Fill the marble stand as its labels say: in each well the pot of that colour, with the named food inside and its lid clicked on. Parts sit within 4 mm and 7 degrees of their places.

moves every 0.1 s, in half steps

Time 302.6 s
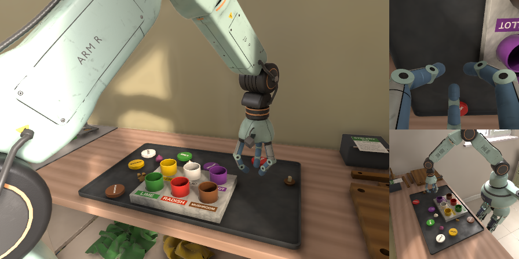C521 R542589401499600500441499581031t500477647i521512646m479512646e488472353

R611516519
R611518519500502497500
R590520515
R562520511
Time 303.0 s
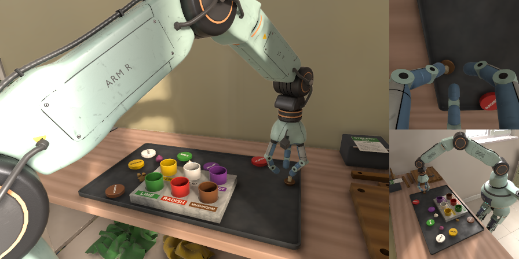C521 R563593404500600500442500582031t500477647i521512646m479512646e501488356

R534514506
R513506503
hold
R500500500500502500500
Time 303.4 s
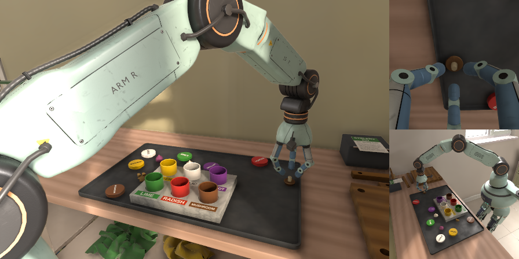C521 R566594405500600500443500582031t500477647i521512646m479512646e504492357

hold
R500500500500500500500
R498506499
R497516497
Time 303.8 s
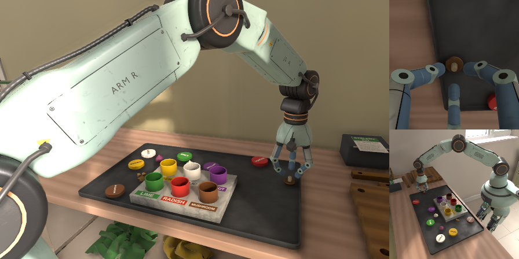C521 R566595404500600500443500582031t500477647i521512646m479512646e504492357

R498524496
R500524497
R501518498
R500510500
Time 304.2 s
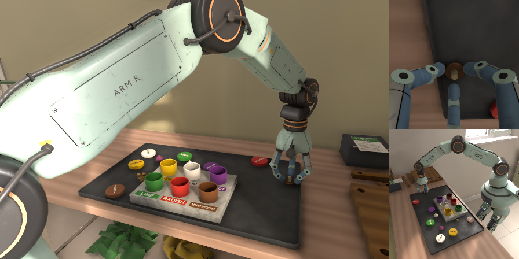C521 R566599404500600500443500582031t500477647i521512646m479512646e505494357

hold
R500502500
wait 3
Rt500505500i496498500m504498500
hold
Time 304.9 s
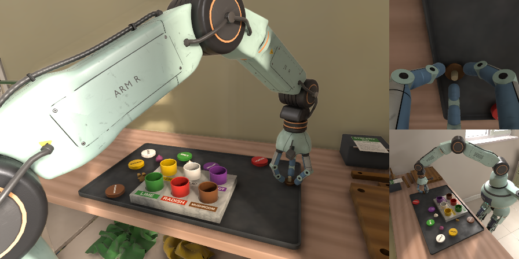C521 R566600404500600500443500582029t500478647i520511646m480511646e505494357

Rt500505500i496498500
Rt500505500i496498500m504498500
Rt500505500i496498500
Rt500505500i496498500m504498500
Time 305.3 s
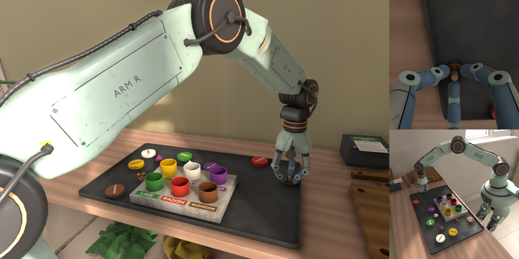C521 R566600404500600500443500582018t500485647i515509646m485509646e505494357

Rt500505500i496498500m504498500
Rt500505500i496498500m504498500
Rt500500499i500499500m504498500
Rt500502499i498498499m502499499
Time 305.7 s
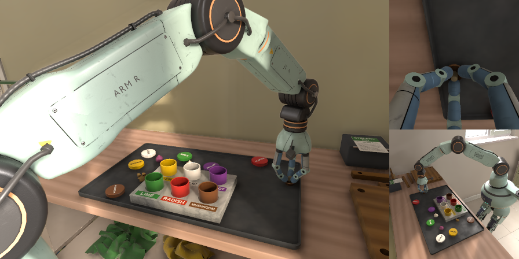C521 R566599404500600500443500582010t500489647i513508647m488507647e505494357

Rt500505497i493496496m505497496
Rt500507497i491495495m507496495
R497494500t500504498i495498497m504497497
R496482499t500504498i496498498m505496498
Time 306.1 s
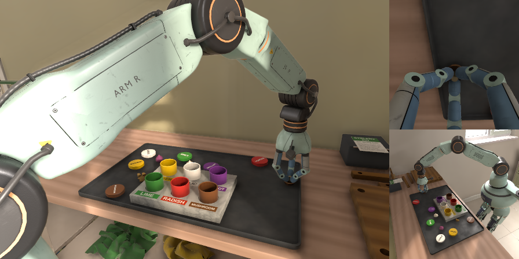C521 R566599404500600500443500582006t500490646i510505645m490507645e505494357

R480472493t500505498
R455464485500498500500
R430464477i495497498
R413466472500498500500
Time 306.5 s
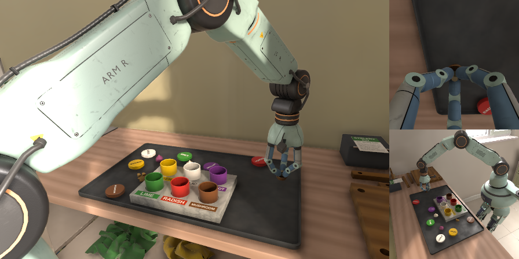C521 R557592401500600500442500582006t500491646i510506645m490507646e499483355

R406472469t500505497i494497497m506495496
R407478467499498502500t500506497i493496496m507494496
R406480469499496502500t500507496i492496495m508493495
R404480470
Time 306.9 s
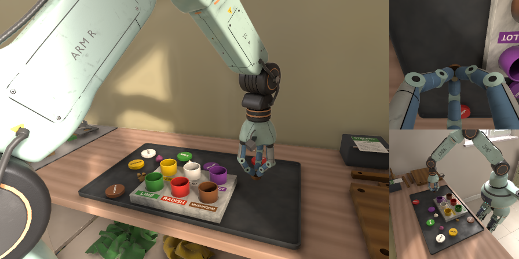C521 R536587394501600500441500580005t500491646i509505645m490506646e486468349

R404480470500498503500
R406482469500498503500i493496496
R408484468499498502500
R411488471
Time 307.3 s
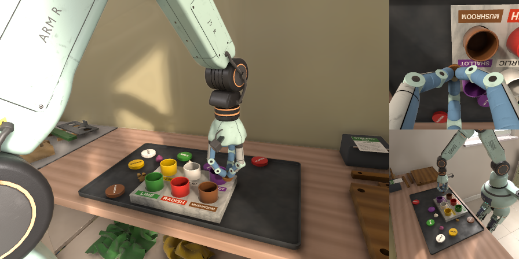C521 R516583388501600501439500580005t500491645i509505645m490506646e473458343

R429500478499498502500
R458520487
R480530493
R494526498
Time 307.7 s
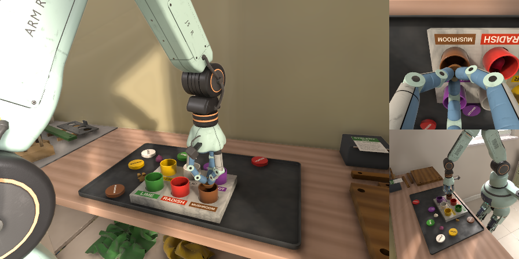C521 R505586384500600500439500579005t500491645i509505645m490506646e469456342

R500516500
R500506500
hold
hold
Rt500504498i496498498m504497498
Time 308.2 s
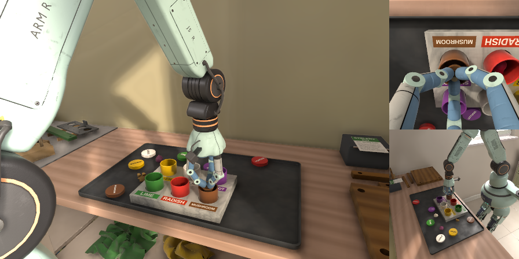C521 R505588384500600500439500579005t500491645i509505645m490506646e470456343

Rt500501500i499500500m501500500
Rt500498500i502501500m498501500
Rt500496500i504502500m496502500
Rt500488500i510505500m490505500
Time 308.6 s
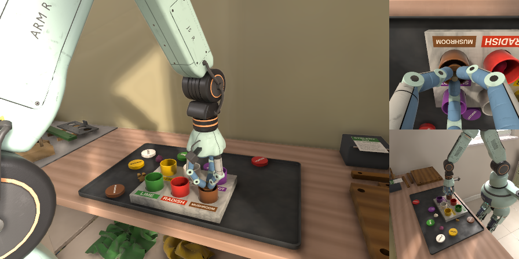C521 R505588384500600500439500579010t500488646i511507645m488508646e470456343

Rt500479500i516509501m484509500
Rt500483501m487507501
hold
hold
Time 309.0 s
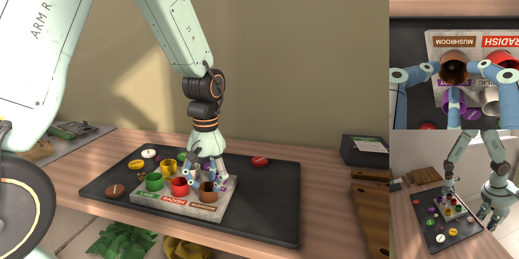C521 R505588384500600500439500579045t500469647i526515646m474515647e470456343

hold
R496490502500502500500
R489474506500506500500
R468466522500510500500
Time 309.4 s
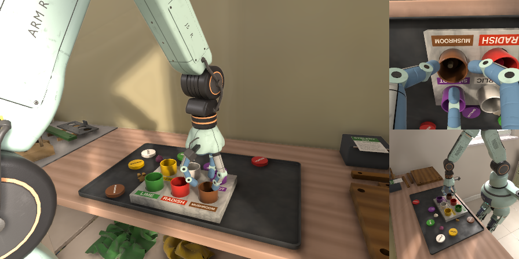C521 R504585385500600500440500580047t500468647i527515646m473516647e469455341

R436470543500518500500
R416482557500522500500
R408494563502524501500
R405502564502524501500
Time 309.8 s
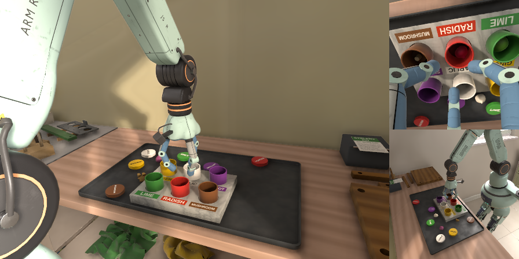C521 R487581396501600500453500589047t500468647i527515646m473516647e461454343

R407506562502524501500
R405510564502524501500
R408516563500524503500
R411526560500524503500
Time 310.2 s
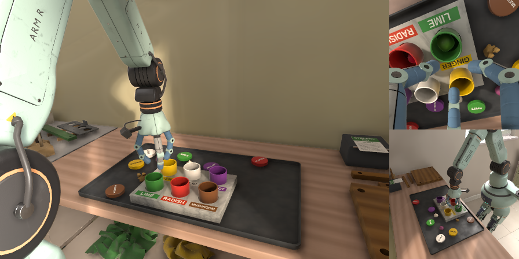C521 R467583410501600500470500595047t500468647i527516646m473516647e455457351

R416540557502524501500
R436548543502520501500
R466546524502514501500
R489532509502508501500
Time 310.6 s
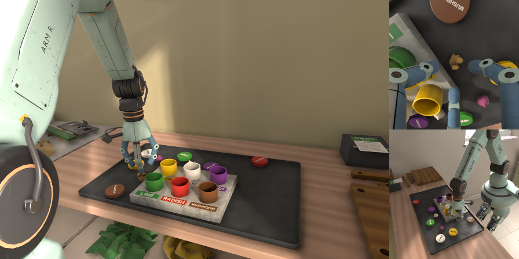C521 R454592419501600500484500599047t500468647i527516646m473516647e451464361

R499516502502504501500
R500504500
hold
hold
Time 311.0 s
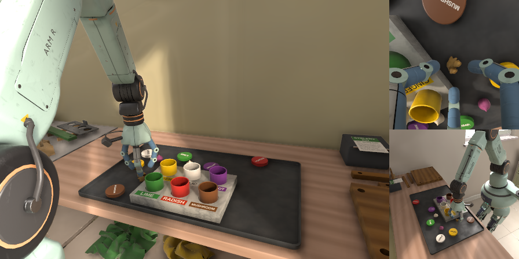C521 R453594419500600500486500599047t500468647i527516646m473516647e451465362

R500516497
R498530496
R500534497
R500528500
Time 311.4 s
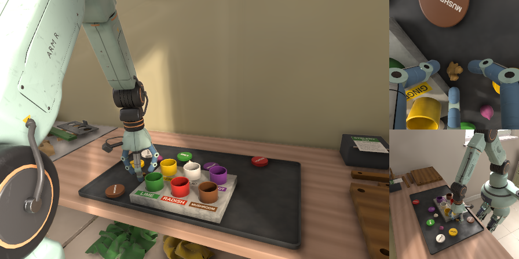C521 R453599419500600500486500599047t500468647i527516646m473516647e451467365

R500520500
R500510500
R500504500
hold
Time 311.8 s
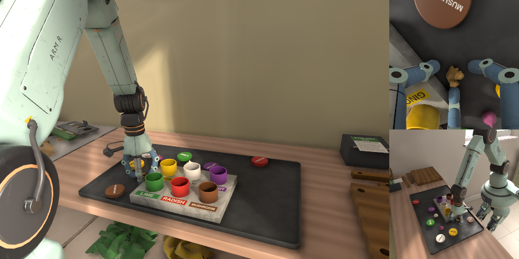C521 R453602419500600500486500599047t500468647i527516646m473516647e451469366

hold
Rt500506500i496498500m504497500
hold
Rt500506500i496498500m505497500
Rt500506500i496498500m505497500
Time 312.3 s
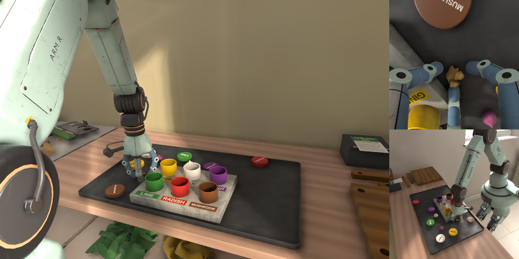C521 R453602419500600500486500599037t500474647i524514646m477513647e451469366

Rt500506500i496498500m505497500
Rt500506500i496498500m505497500
Rt500506500i496498500m505497500
Rt500506500i496498500m505497500
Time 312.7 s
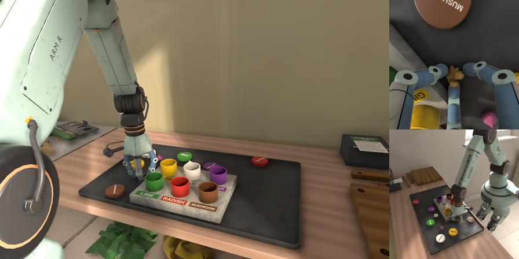C521 R453602419500600500486500599025t500482647i519511646m482510647e451469366

Rt500506500i496498500m505497500
Rt500501499i496497500m501499499
Rt500503498i498498499m504498498
Rt500506497i494496497m508495496
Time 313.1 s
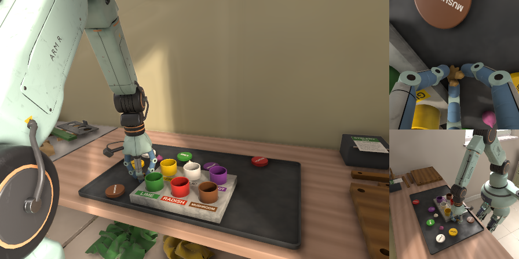C521 R453602419500600500486500599020t500484647i517510647m484509647e451469366

Rt500510496i490495495m512493494
Rt500510496i490494495
R500498500
R500488500499496502500
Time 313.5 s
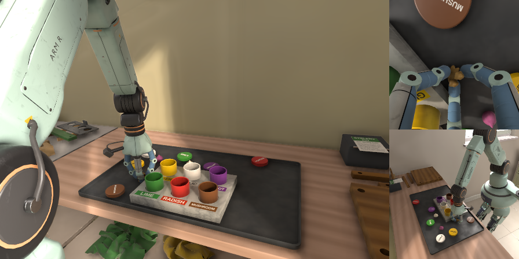C521 R453602419500600500486500599017t500485647i516509646m486509646e451469366

R503472500499492502500
R511454499500482500500
R524444500500472500500
R538448501500466500500
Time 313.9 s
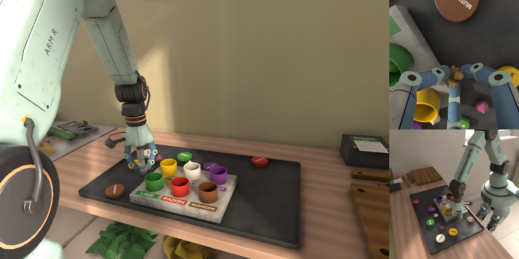C521 R456593419500600500473500596017t500485647i516509646m486509646e452464361

R550456504498466499500
R560468504498466499500m510492495
R565478504500466500500
R561492503500468500500
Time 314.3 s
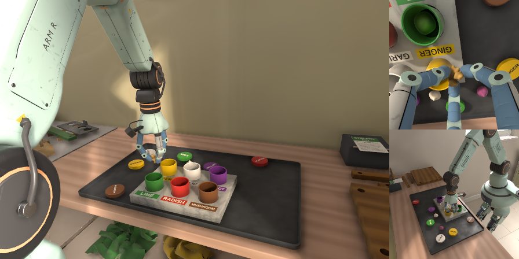C521 R468586419499600500449500586017t500485647i516509646m486508647e456462358

R550504504501474498500
R529512504500484497500
R510516501
R500512500
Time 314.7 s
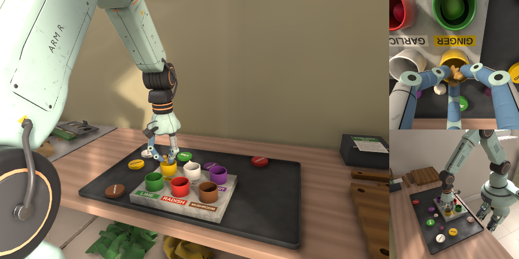C521 R475587420500600500438500579017t500485647i516509646m486508647e459464359

hold
hold
Rt500507497i494496497m507494496
Rt500502499i498499499m503498499
Rt500499500i501501500m499501500
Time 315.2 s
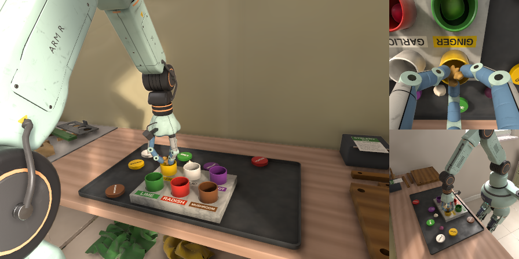C521 R475588420500600500439500579018t500485647i516510646m485508647e459464359

Rt500497500i503502500m497502500
Rt500495500i504502500m496502500
Rt500483499i513507500m487507499
Rt500486500i510505501m489506500
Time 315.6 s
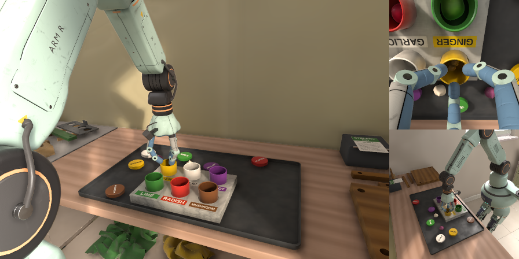C521 R475588420500600500439500579031t500477647i521513646m480511647e459464359

Ri506503501
Rt500498500i502501500
hold
R502498501
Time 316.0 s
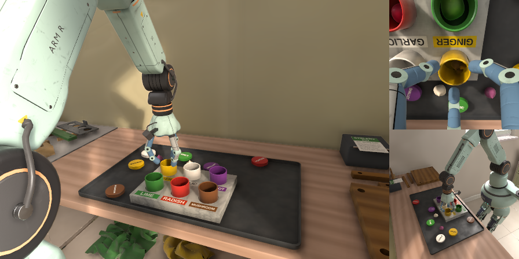C521 R475588420500600500439500579048t500468647i528516646m472516647e459464359

R506486505
R514474515
R537480537
R558500555
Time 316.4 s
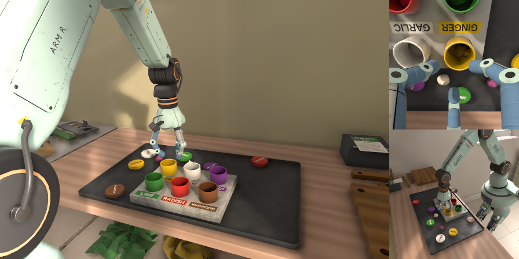C521 R481584425500600500439500579048t500468647i528516646m472516647e461465360

R567524563
R559540557
R538542536
R515536516
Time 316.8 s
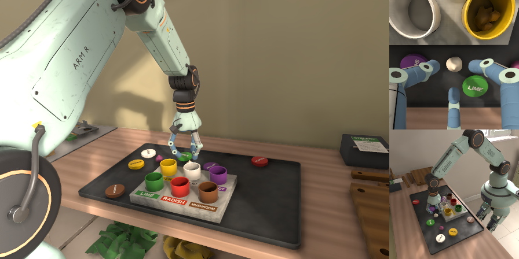C521 R491592435500600499439501579048t500468647i528516646m472516647e467476369

R505522504
R502508501
hold
hold
R499514502
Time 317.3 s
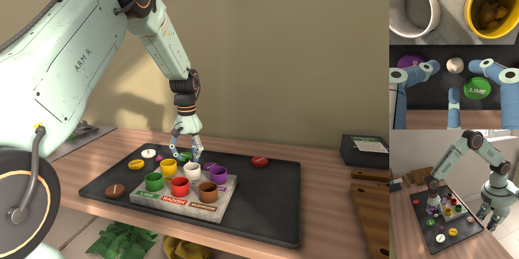C521 R492594436500600500439500579048t500468647i528516646m472516647e468478371

R499530502
R499534502
R500528500
R500520500
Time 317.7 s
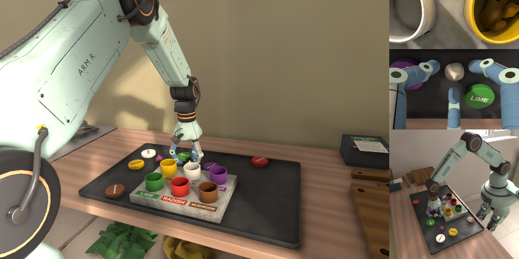C521 R492600436500600500439500579048t500468647i528516646m472516647e469481373

R500512500
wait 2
R500500500
hold
Rt500505500i496498500m505497500
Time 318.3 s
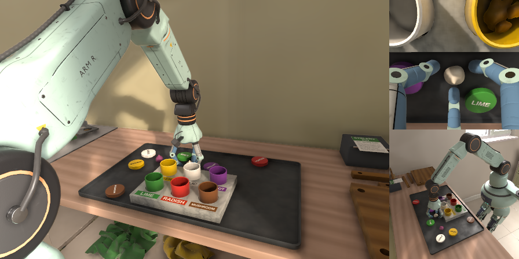C521 R492602436500600500439500579048t500468647i528516646m472516647e469482374

hold
Rt500505500i496498500m505497500
Rt500505500i496498500m505497500
Rt500505500i496498500m505497500
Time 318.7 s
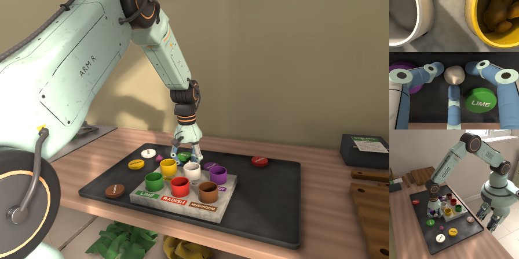C521 R492602436500600500439500579034t500475647i523513646m479512647e469482374

Rt500505500i496498500m505497500
Rt500505500i496497500m505497500
Rt500505500i496497500m503499500
Rt500502499i498498499m504498498
Rt500505497i494496497m508495496
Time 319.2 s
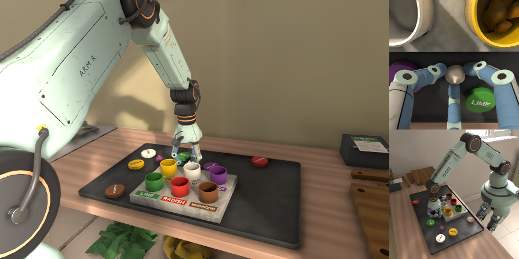C521 R492602436500600500439500579028t500479648i520512647m482511648e469482374

Rt500508496i490494495m511493494
Rt500507497i492496496m508495496
R500498500
R500484500i493496497
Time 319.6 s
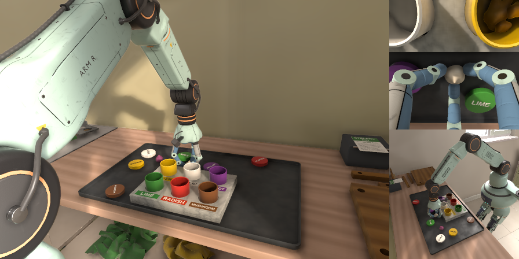C521 R492602436500600500439500579026t500479647i520512646m483510647e469482374

R500466494
R503444476
R505430451
R510436424
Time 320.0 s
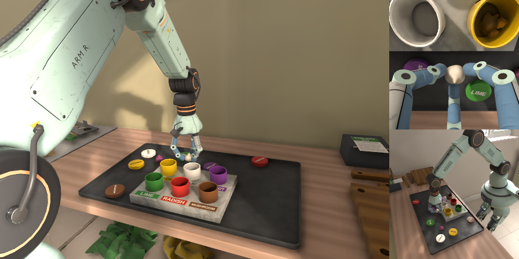C521 R492591431500600500439500579026t500479647i520512646m483510647e467473367

R510458409
R510482416499500502500t500508497i491495496m509494496
R507500434i490494496m510494495
R505514467t500509496m510493495
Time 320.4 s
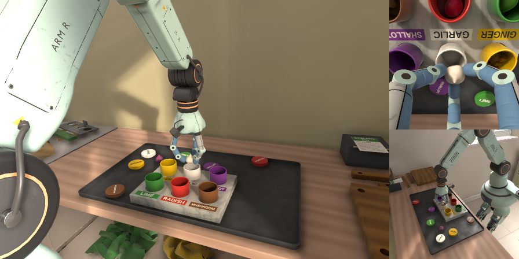C521 R494585413500600501439499579026t500479647i520512646m483510647e467463355

R501520490
R500514500
hold
hold
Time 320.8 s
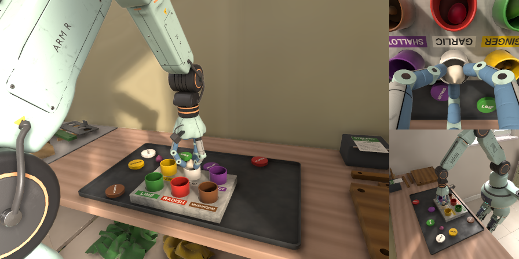C521 R494588412500600500439500579026t500480646i519512646m483510647e467464356

Rt500506497i492495496m508495496
Rt500502499i497498499m503498499
Rt500499500i501501500m499501500
Rt500497500i503502500m497502500
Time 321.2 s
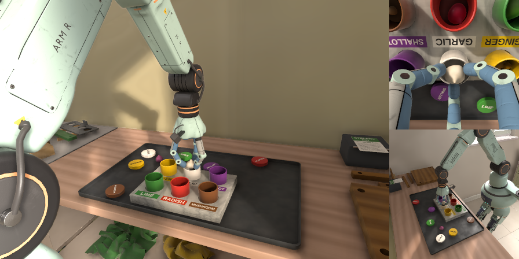C521 R494588412500600500439500579029t500478646i521512646m481511647e467464356

Rt500495500i504503500m496503500
Rt500491500i508504500m491505500
Rt500493500i505502500m493504500
hold
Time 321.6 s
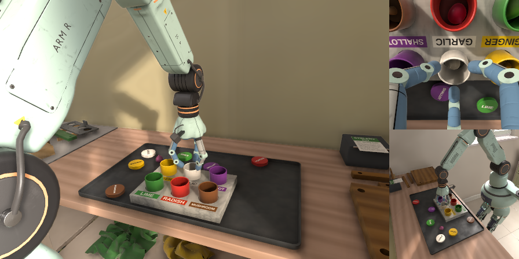C521 R494588412500600500439500579045t500469646i527516646m474515647e467464356

R500498500
R495488506
R486478517
R465482541
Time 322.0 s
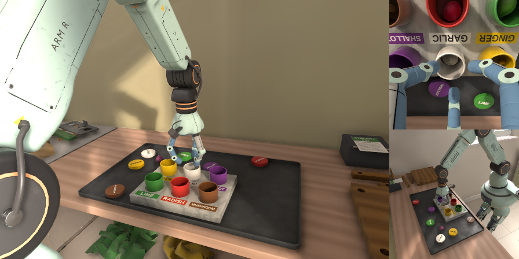C521 R492585415500600500439500579046t500469646i527515646m473516647e466463356

R445494566
R436506577
R433512577
R433516577
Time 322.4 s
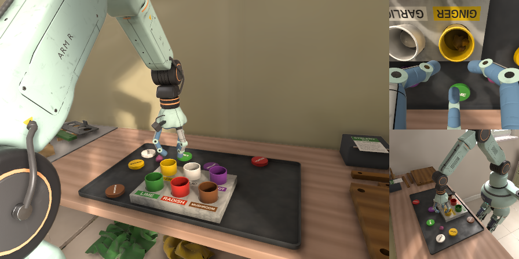C521 R478586431500600499439501579046t500469646i527515646m473516647e461469364

R436518574
R437520573
R443522569
R458522551
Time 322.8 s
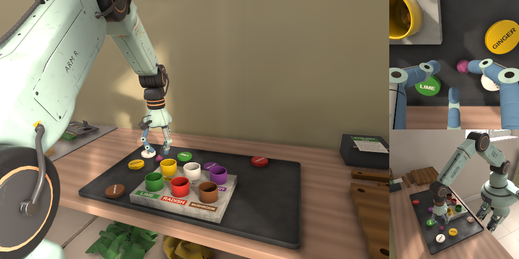C521 R465591447500600499439501579046t500469646i527515646m473516647e456478374

R475518529
R490510512
hold
hold
hold
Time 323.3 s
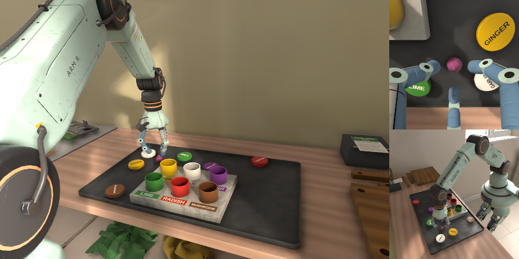C521 R463593449500600500439500579046t500469646i527515646m473516647e455482377

R500516500
R500534500
R500538500
R500530500
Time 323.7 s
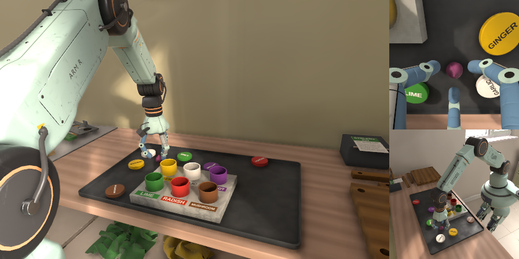C521 R463599449500600500439500579046t500469646i527515646m473516647e455485379

R500520500
R500514500
hold
R500502500
